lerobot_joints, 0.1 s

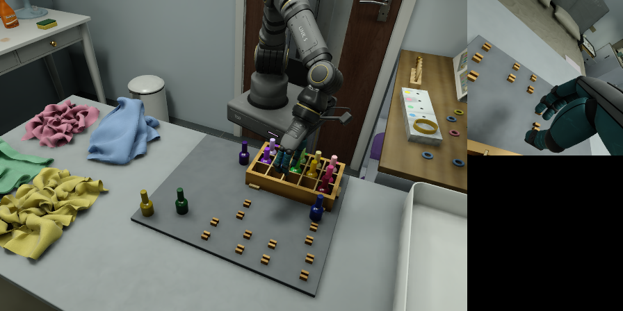R joints -28 19 27 102 -52 52 87, 411 311 922, -1 -2 -100, 100 -8 -1, 24, tips 13 21 105, 20 57 105, 5 58 105. Torso joints 473. Base. Camera 948 589 1439, -59 -50 -64, -65 76 1
{"j1.pos": -27.6, "j2.pos": 18.7, "j3.pos": 27.5, "j4.pos": 102.5, "j5.pos": -52.3, "j6.pos": 52.3, "j7.pos": 86.7, "grip.pos": 30, "thumb_x.pos": 12.8, "thumb_y.pos": 20.7, "thumb_z.pos": 104.7, "index_x.pos": 20.1, "index_y.pos": 57.3, "index_z.pos": 105.0, "middle_x.pos": 5.1, "middle_y.pos": 57.8, "middle_z.pos": 105.0, "t1.pos": 472.6, "forward.pos": 0.0, "left.pos": 0.0, "turn_left.pos": 0.0}

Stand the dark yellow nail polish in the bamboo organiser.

{"j1.pos": -20.3, "j2.pos": 18.5, "j3.pos": 24.5, "j4.pos": 103.0, "j5.pos": -51.2, "j6.pos": 45.5, "j7.pos": 78.6, "grip.pos": 30, "thumb_x.pos": 13.1, "thumb_y.pos": 20.6, "thumb_z.pos": 103.9, "index_x.pos": 20.1, "index_y.pos": 57.4, "index_z.pos": 105.0, "middle_x.pos": 5.1, "middle_y.pos": 57.9, "middle_z.pos": 105.0, "t1.pos": 472.6, "forward.pos": 0.0, "left.pos": 0.0, "turn_left.pos": 0.0}
